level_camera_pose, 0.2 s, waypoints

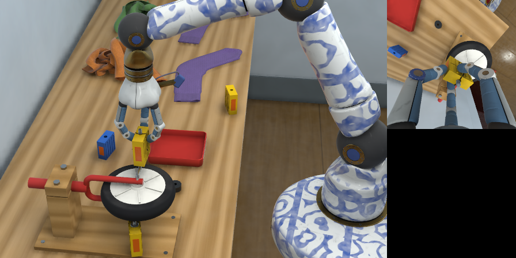R -114 842 1155, 0 100 1, -13 1 -99, 25, tips 0 -18 146, 19 10 146, -19 10 146. Base. Camera 1091, 0 58 81, 100 0 0
R472710539500600501487501401025t500500500i500500500m500500500 B500500500

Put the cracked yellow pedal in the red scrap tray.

R472709539500600501487501401010t500509496i486493494m515493493
